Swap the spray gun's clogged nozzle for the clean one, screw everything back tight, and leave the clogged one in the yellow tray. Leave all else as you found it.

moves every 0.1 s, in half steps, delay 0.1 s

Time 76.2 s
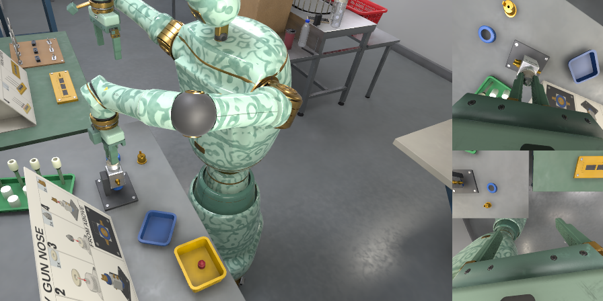C542 R415628506500600500434500575110e405601572 L432670424500600500546500411018e491600384

L499502498500610500500
L499502498500612500500
L499502498498610501500
L499502498498610501500
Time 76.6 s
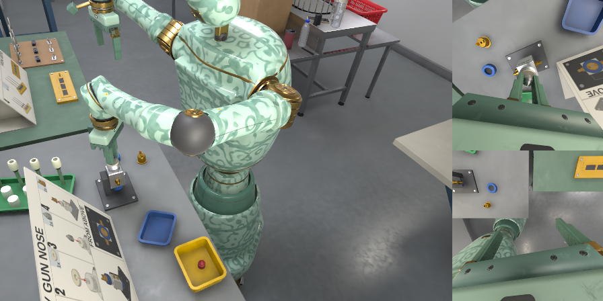C542 R415628506500600500434500575110e405601572 L432670424500600500466500406018e490609381

L499502498498612501500
L499502498498612501500
L499502498498612501500
L499502498498610501500
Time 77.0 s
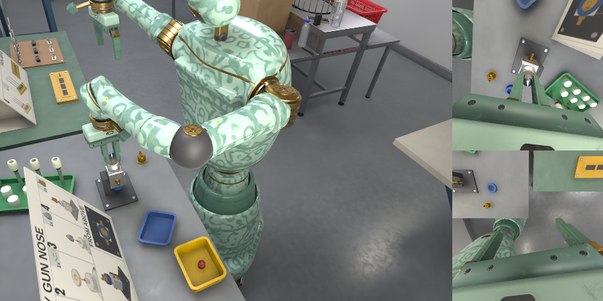C542 R415628506500600500434500575110e405601572 L432670424500600500408500461018e490617380

L499502498498610501500
L499502498498612501500
L498502501500612500500e496548507
L498502501500612500500
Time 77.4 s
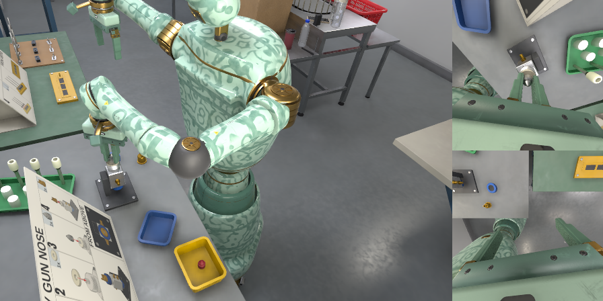C542 R415628506500600500434500575110e405601572 L431670424500600500409500541018e489626381

L498502501498612501500
L500502500500612500500
L500502500500610500500e497546513
L500502500500610500500e497538511
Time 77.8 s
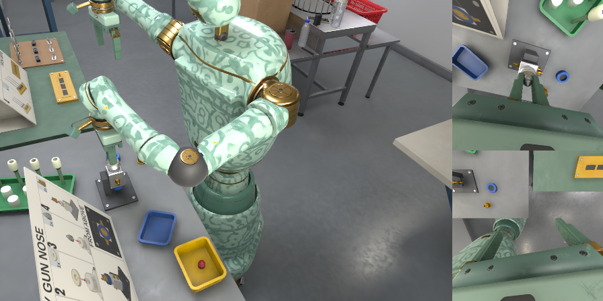C542 R415628506500600500434500575110e405601572 L431670424500600500469500595018e488634383

L500502500500610500500e497516505
L500502500500610500500e500502500
L500502500500612500500e501504502
L500500500500612500500e499508504
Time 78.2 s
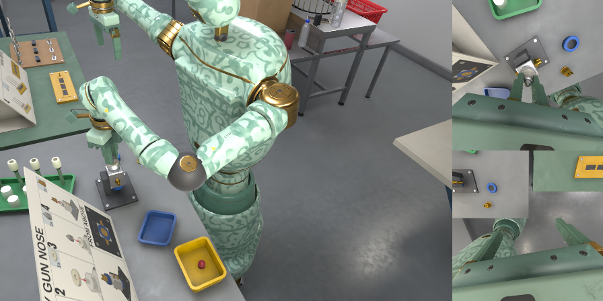C542 R415627506500600500434500575110e405601572 L431670424500600500548500588018e488636384

L501500502500612500500
L501500502500612500500
L501500502500602500500
L501500502500564500500
